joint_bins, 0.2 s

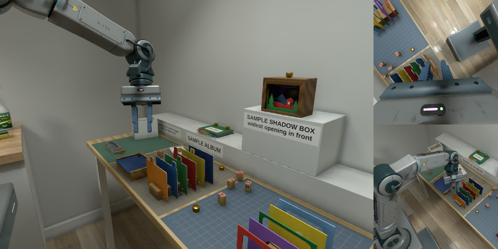R joints -6 21 2 96 -20 76 -51, 524 -11 231, -16 -34 -93, -91 41 0, 26. Torso joints 474. Base. Camera 317 -604 408, 49 83 -26, 86 -52 -2

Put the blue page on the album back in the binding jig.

129 140 130 129 101 108 98 61 128 128 128 128
